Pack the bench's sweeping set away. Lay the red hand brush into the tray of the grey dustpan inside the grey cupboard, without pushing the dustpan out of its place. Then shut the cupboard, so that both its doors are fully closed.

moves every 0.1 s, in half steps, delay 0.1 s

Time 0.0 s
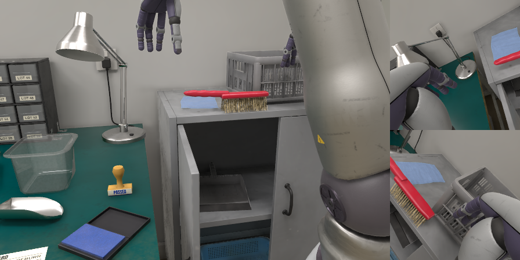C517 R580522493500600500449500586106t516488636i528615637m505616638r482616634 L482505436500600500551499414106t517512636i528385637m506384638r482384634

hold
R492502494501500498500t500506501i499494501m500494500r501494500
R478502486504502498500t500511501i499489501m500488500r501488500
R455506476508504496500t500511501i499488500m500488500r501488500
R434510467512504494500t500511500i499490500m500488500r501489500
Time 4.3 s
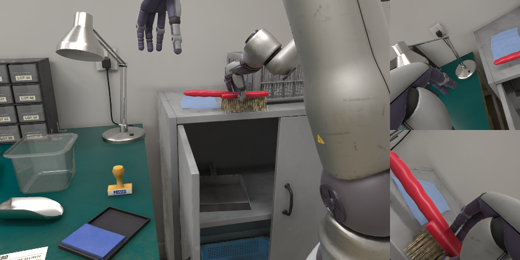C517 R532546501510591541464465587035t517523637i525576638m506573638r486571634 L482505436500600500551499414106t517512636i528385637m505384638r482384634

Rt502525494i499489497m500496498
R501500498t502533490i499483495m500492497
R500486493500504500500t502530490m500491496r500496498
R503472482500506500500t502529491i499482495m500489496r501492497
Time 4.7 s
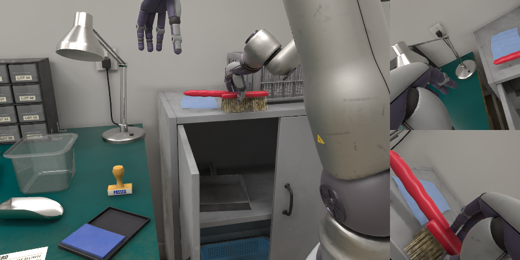C517 R532546501511591541464465587030t517528636i525575638m505574638r486572634 L482505436500600500551499414106t517512636i528385637m506384638r482384634

R509464462
R516468439500500497500r500494498
R521498423501496496500
R524538420500492497500
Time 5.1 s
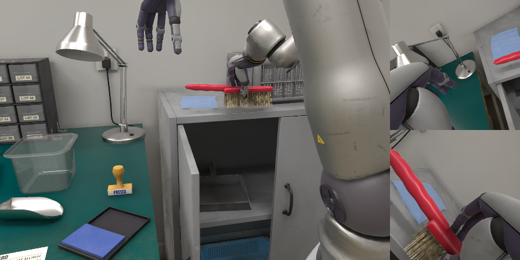C517 R535540491512591541465465587030t517527636i525575638m506573638r487570633 L482505436501600500551499414106t517512636i528385637m506384638r482384634

R524568430500488497500
R519588446500486497500
R514600463500486497500
R509602475498486499500
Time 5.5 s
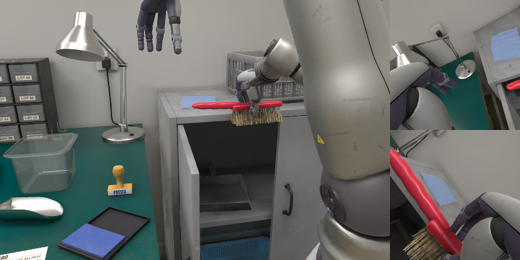C517 R539556477510590542457466583030t517527636i525574638m506573638r487570633 L482505436501600500551499414106t517512636i528385637m505384638r482384634

R504606488498486499500
R501606498500486500500
R496604512499486502500
R492600527497488500500
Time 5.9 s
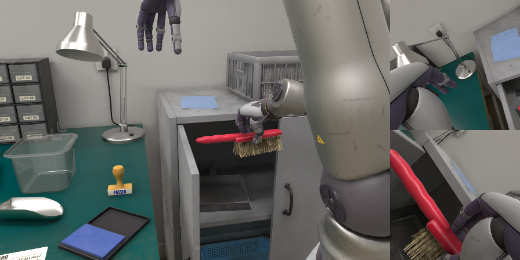C517 R540579475506590543448466578030t517527636i525574638m506573638r487570633 L482505436500600500551499414106t517512636i528385637m505384638r482384634

R489588544498490499500
R487574553500490500500
R489554550500492500500
R492532537
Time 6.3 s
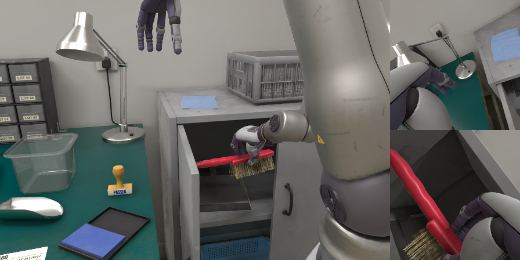C517 R537598484503590543442467574030t517527636i525574638m506573638r487570633 L482505436500600500551499414106t517512636i528385637m505384638r482384634

R496514522
R500502507500500500500
hold
hold
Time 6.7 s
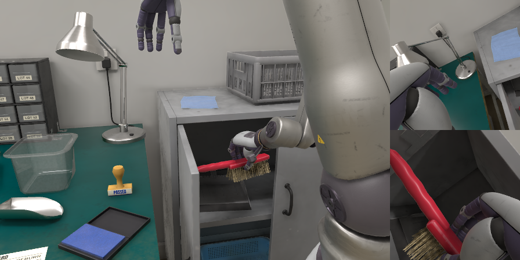C517 R537601488503590543441467574030t517527636i525574638m506573638r487570633 L482505436500600500551499414106t517512636i528385637m505384638r482384634

Rt500530490r500496499
R499500502
R496506515
R496514532500502500500
R494526551499502502500
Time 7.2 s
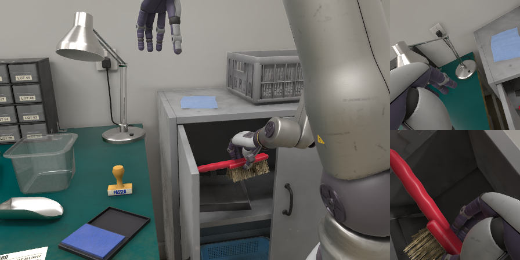C517 R536603492503590543441467574030t517527636i525574638m505573638r486571634 L482505436500600500551499414106t517512636i528385637m506384638r482384634

R491536571499504502500
R488542581
R483544585500502500500
R480546585503502500500
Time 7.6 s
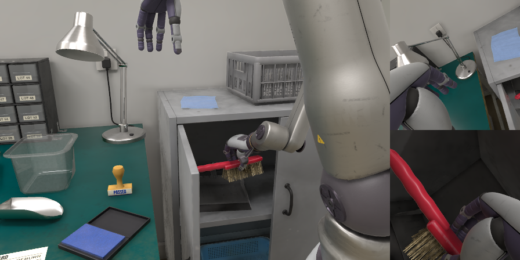C517 R533612508504591542443468576030t516527636i525574638m505573638r486571634 L482505436500600500551500414106t517512636i528385637m506384638r482384634

R477548586504502498500
R475550585505502496500
R474550583508500493500
R473556575508498493500
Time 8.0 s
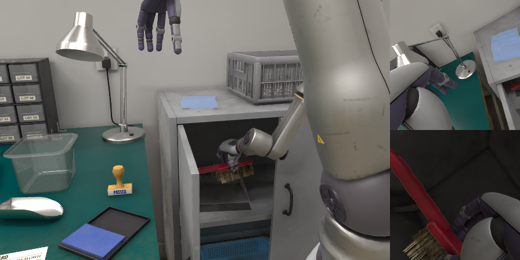C517 R528623527508589545443467575030t516527636i525574638m505573638r486571634 L482505436500600500551500414106t517512636i528385637m505384638r482384634

R470564568
R470572552500502503500
R471572538495504509500
R480562520495504514500
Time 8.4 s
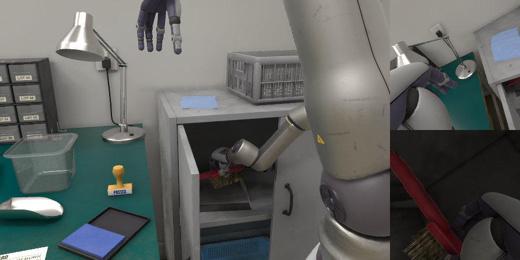C517 R522638539507590544444467576030t516527636i525574638m506573638r486571634 L482505436500600500551500414106t517512636i528385637m506384638r482384634

R490544507496502512500
R494532501
R498524499500500503500
R500514500
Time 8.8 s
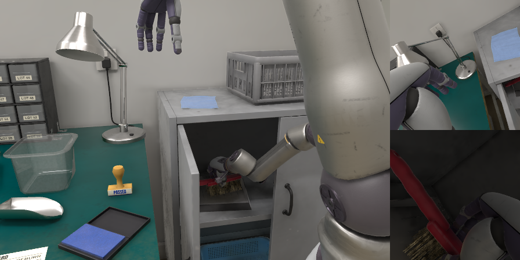C517 R521646539503591542447466577030t516527636i525574638m505573638r486571634 L482505436500600500551499414106t517512636i528385637m505384638r482384634

R500504500
Rt502529491r500495498
hold
hold
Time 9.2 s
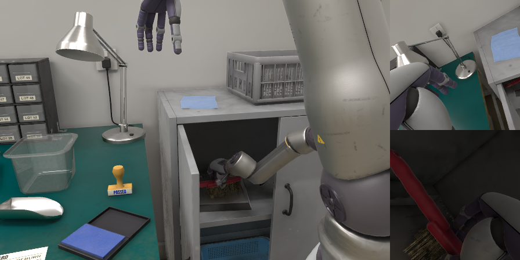C517 R521647539503591542447466577030t517527636i525574638m506573638r486571634 L482505436500600500551499414106t517512636i528385637m506384638r482384634

R500504500
R500508500
R500512500
R500510500
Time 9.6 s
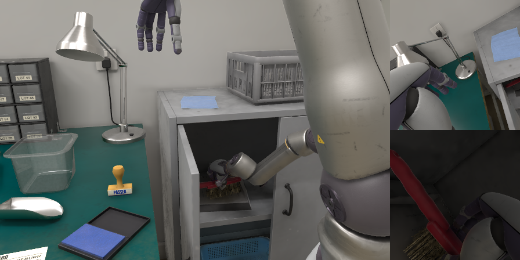C517 R521649539503591542447466577030t517527636i525574638m506573638r486571633 L482505436500600500551499414106t517512636i528385637m505384638r482384634

R500510500
R498510499
R498510499
R500512500
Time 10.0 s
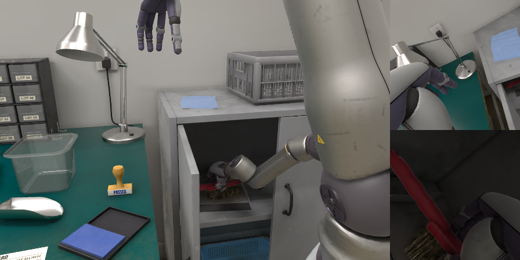C517 R521650540503591542447465577030t517527636i525574638m506573638r486571633 L482505436500600500551499414106t517512636i528385637m505384638r482384634

R500498500
hold
R500496500
hold
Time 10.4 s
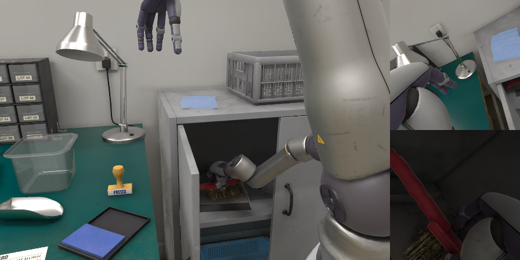C517 R521650540503591542447466577028t517529636i524573637m505572638r486570633 L482505436500600500551499414106t517512636i528385637m505384638r482384634

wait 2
R500500500t502521494i499488497m500492497r500497499
Rt500507499i500496499m500497499r500499500
Rt500499500i500501500m500501500r500501500
Rt500499500i500501500m500501500r500502500
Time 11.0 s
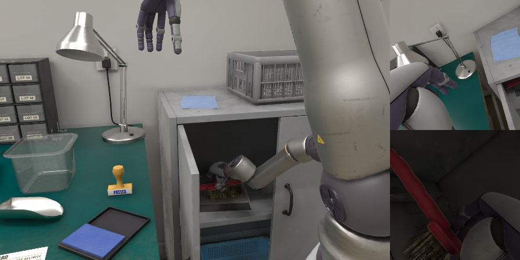C517 R521650540503591542447466577031t517527637i525574638m506573638r486571634 L482505436500600500551499414106t517512636i528385637m505384638r482384634

Rt500499500i500502500m500502500r500502500
Rt500499500i500502500m500502500r500503500
Rt500496500i501506500m500507500r499507500
Rt500489500i501511500m500512500r499514500
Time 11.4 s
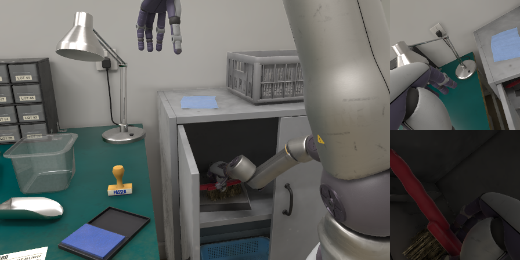C517 R521650540503591542447466577037t517525637i525578638m506577638r486575634 L482505436500600500551499414106t517512636i528385637m506384638r482384634

Rt500486500i501514500m500515500r499516500
Rt500490500r499512500
hold
Ri500501500
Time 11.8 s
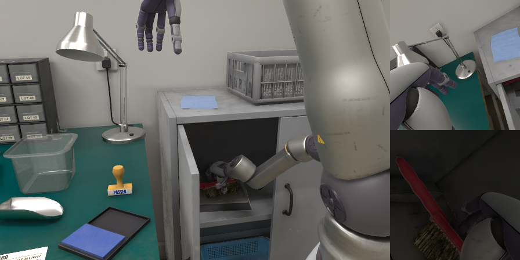C517 R520650540503591542447466577064t517512637i526592638m505591638r485591634 L482505436500600500551499414106t517512636i528385637m506384638r482384634

hold
hold
R500498500
R500492500
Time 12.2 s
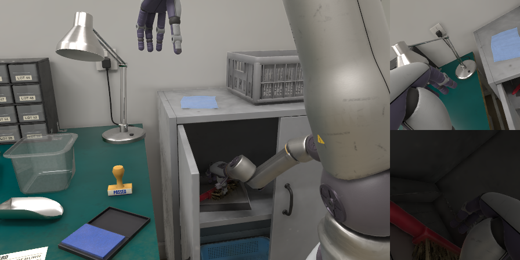C517 R521650540503591542447466577064t517511637i526592638m506592638r485592634 L482505436500600500551499414106t517512636i528385637m506384638r482384634

R500484500
R500472500
R500462500
R500456500
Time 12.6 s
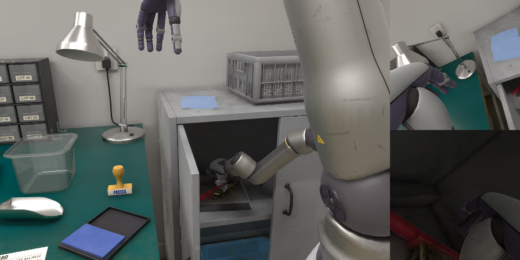C517 R521644540503591542447465577064t517511637i526592638m506592638r485592634 L482505436500600500551499414106t517512636i528385637m505384638r482384634

R500458500
R500472500
hold
hold
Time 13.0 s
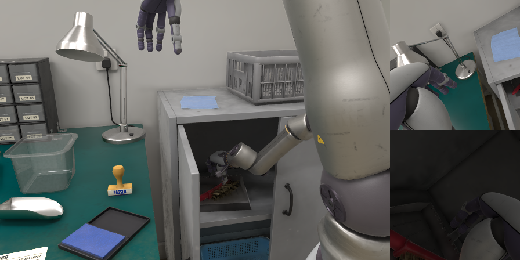C517 R521639539503591542447466577064t517511637i526592638m506592638r485592634 L482505436500600500551499414106t517512636i528385637m506384638r482384634

hold
R506492489497504500500 L498508496500504500500t500495501i499505501m500506500r501506500
R514480473496508499500 L495516494501508498500t500489501i499511501m500511500r501511500
R522464451493510500500 L493526490502512497500t500488501i499513500m500512500r501512500
R532454436490514500500 L491536485502516497500t500488500i499511500m500512500r501512500
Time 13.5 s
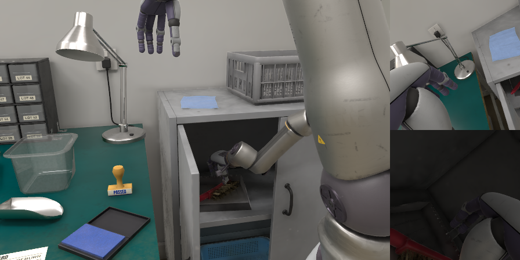C517 R522636535504591540450467580064t517511637i526592638m506592638r485592634 L481507435501600500547500412094t517504637i528394639m505393638r483392634

R539446426488516499500 L490548480504522495500t500489500i499510500m500512500r501512500
R544444420488516499500 L489556479504524495500t500494500i500504500m500506500r501506500
R544444420488516499500 L490560477505524496500t500493500i500505500r500505500
R544444420488516499500 L491562475505524496500t500499500i500501500m500502500r500502500
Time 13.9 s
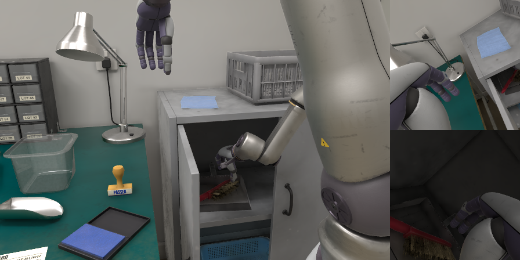C517 R531624519508594533459473587064t517511637i526592638m505592638r485592634 L479518431505600502532501405072t517492637i527404638m506404638r484404634

R544446420488516499500 L493560477504522498500t500497500i500504500m500504500r500503500
R545444421490516500500 L494558478506520499500t500492500i500505500
R546444424490516500500 L496556479506520499500t500499500i500501500
R546442424490516500500 L496556479504520501500t500497500i500502500m500502500
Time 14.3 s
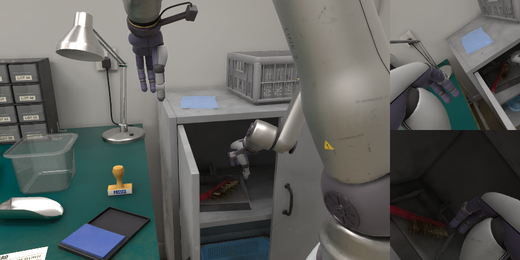C517 R541612501510596525470479593064t517511637i526592638m506592638r485592634 L478531426507600506516505401061t517486637i526409638m505408638r484407634

R547438425490516500500 L497556480504518501500t500503500i500500499m500501500
R548436431490516500500 L499554479504518501500
R549428437490516500500 L499558479504518501500i500499500m500499500
R545422444490514500500 L500558480504518501500
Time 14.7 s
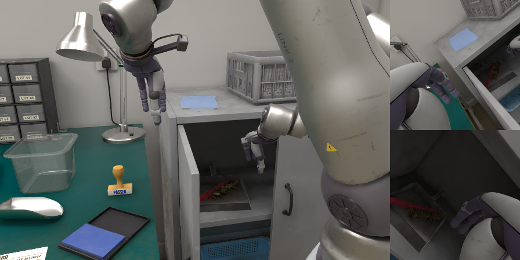C517 R551598485511598517481485597064t517511637i526592638m506592638r485592634 L477543422508599509503509400063t517488637i526409637m505409638r484407634

R547416455490514500500 L500556480504518501500
R547412468490514503500 L500558480506518502500
R545406481491514505500 L501560478506518502500
R546402495491512505500 L503562477508518503500
